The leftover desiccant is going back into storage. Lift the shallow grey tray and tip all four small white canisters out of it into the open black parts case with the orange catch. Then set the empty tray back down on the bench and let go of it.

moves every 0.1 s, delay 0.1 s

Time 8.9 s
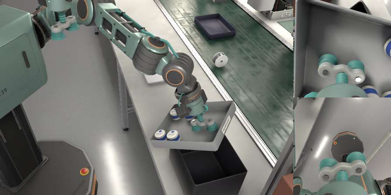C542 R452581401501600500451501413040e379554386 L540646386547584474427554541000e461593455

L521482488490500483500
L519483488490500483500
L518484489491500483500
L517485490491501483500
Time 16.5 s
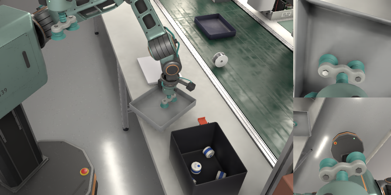C542 R452581401501600500451501413040e379554386 L519697460501600501428501430000e486602510

L499523500
L500514500
L500508500
L500504501
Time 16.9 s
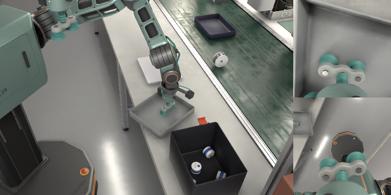C542 R452581401501600500451501413040e379554386 L519703460501600499428500430000e487606510

hold
hold
hold
L500503501501500501530
hold
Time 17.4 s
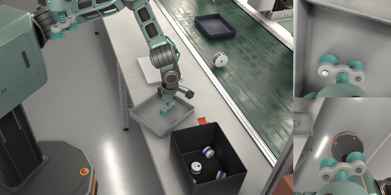C542 R451581401501600500451501413040e379554386 L519704460501600499428500430000e487606510

hold
hold
hold
hold
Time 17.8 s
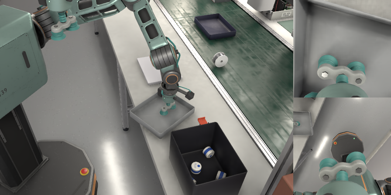C542 R452581401501600500451501413040e379554386 L519704461500600500428500430040e487607509

L500495500
L500487500
L500474500
L500461500
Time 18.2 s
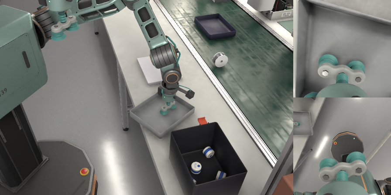C542 R452581401501600500451501413040e379554386 L519701461500600500428500430040e486603510

L500451499e490475507
L500447499
L500451499
L500461500500499500500
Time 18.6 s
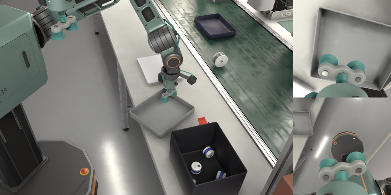C542 R452581401501600500451501413040e379554386 L519681461500600500428500430040e481592512

L500474500
L501488500
hold
hold
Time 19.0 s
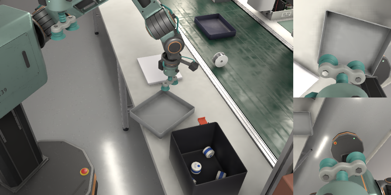C542 R452581401501600500451501413040e379554386 L519672461500600500429500430040e479589513

hold
hold
hold
hold
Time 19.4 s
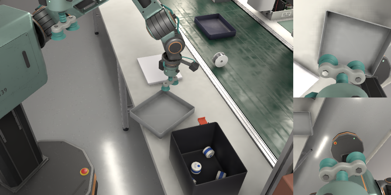C542 R452581401501600500451501413040e379554386 L519672461500600500429500430040e479589512

hold
hold
hold
hold
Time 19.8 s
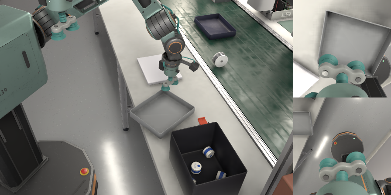C542 R452581401501600500451501413040e379554386 L519672461500600500429500430040e479589512

done
